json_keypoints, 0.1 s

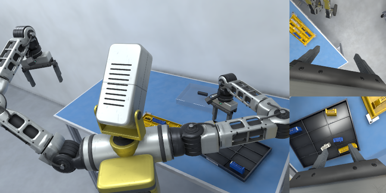R 319 -389 100, -9 16 -98, 83 55 1, 65. L 347 328 440, 0 0 -100, 0 100 0, 110. Base. Camera -566 -153 927, 82 8 -57, -2 -99 -17
{"right": {"points": [329.9, -408.6, 218.1, 283.7, -413.1, 99.5, 354.8, -365.8, 100.8]}, "left": {"points": [346.7, 328.0, 559.5, 346.6, 392.9, 439.5, 346.9, 262.9, 439.6]}, "base": [0.0, 0.0, 0.000]}

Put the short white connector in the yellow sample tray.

{"right": {"points": [301.7, -432.1, 205.3, 257.7, -448.8, 87.0, 314.8, -385.3, 87.5]}, "left": {"points": [346.9, 327.7, 559.5, 346.8, 392.6, 439.4, 347.1, 262.6, 439.5]}}
